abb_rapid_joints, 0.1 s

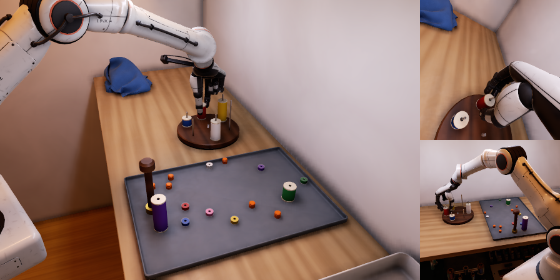R joints -3 49 66 22 44 -67, 834 132 73, 0 0 -100, 80 60 0, 39, tips 21 36 177, 34 96 178, 9 97 178, -14 59 84, -31 57 76. Torso joints 521. Base. Camera 112 -676 603, 58 62 -53, 73 -68 1
MoveAbsJ [-2.9,48.9,66.1,21.7,44.2,-67.2], vmax, fine, tool0;
g_MoveTo 38.6;
Set_thumb [21.4,36.5,176.8];
Set_index [33.8,96.0,178.0];
Set_middle [8.7,96.7,178.2];
Set_ring [-14.1,59.3,83.7];
Set_little [-30.9,57.3,76.3];
Set_torso [520.9];
Set_base [0.0,0.0,0.0];

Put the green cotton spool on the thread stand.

MoveAbsJ [-2.9,48.6,66.1,21.4,44.5,-67.1], vmax, fine, tool0;
g_MoveTo 39.1;
Set_thumb [21.6,35.9,176.8];
Set_index [33.8,96.4,178.0];
Set_middle [8.7,97.3,178.2];
Set_ring [-14.2,57.5,90.0];
Set_little [-30.6,56.2,80.7];
Set_base [-0.2,-0.2,0.0];
